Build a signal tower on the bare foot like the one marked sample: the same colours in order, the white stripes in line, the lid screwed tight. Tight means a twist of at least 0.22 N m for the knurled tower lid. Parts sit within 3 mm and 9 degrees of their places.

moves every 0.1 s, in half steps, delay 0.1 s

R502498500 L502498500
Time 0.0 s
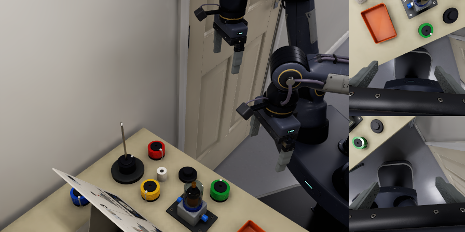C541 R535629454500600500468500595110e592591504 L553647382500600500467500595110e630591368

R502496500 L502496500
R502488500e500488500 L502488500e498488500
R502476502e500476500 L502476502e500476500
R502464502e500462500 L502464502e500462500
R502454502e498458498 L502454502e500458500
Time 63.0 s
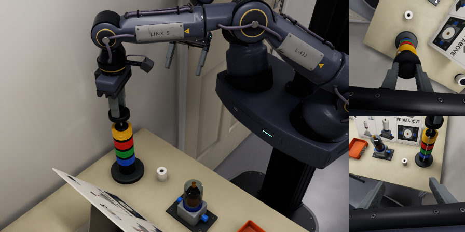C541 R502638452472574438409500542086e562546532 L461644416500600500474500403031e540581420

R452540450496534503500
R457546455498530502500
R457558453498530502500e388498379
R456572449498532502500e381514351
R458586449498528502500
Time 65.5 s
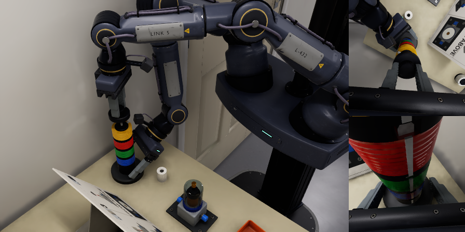C541 R459701414434564461449500586086e489587456 L461644416500600500474500403031e540580421

R500500498
R502500500
hold
R502500500502500498460
R502500500502500498460
R502500500500500500460
R502500500500500500460
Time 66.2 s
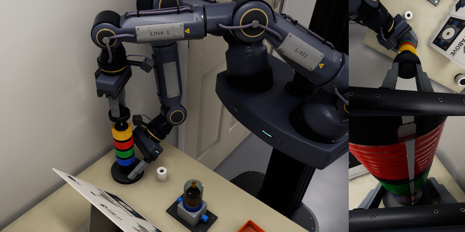C541 R459701414434564461449500586078e488588456 L461644416500600500474500403031e540581421

R502500500502500500460
R502500500502500500490
R502500500502500500490
R502500500502500500490
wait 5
L504510501500496500500
L506520501502492500500
L504526499502492500500
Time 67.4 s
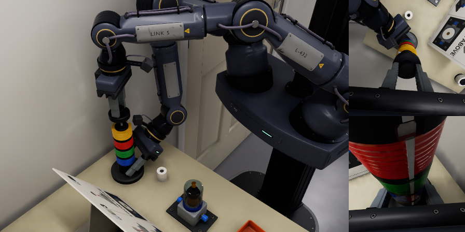C541 R459701414434564461449500586055e488588456 L461645416500600500475500403031e540581421

L502524500
L504526499500498500500
L504524501
L504518499
L502512500
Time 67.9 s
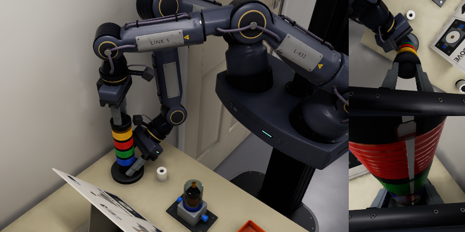C541 R459701414434564461449500586055e488588456 L462653416500600500479500402031e539582421

hold
hold
hold
L502502500500536502500
L502502500500576502500
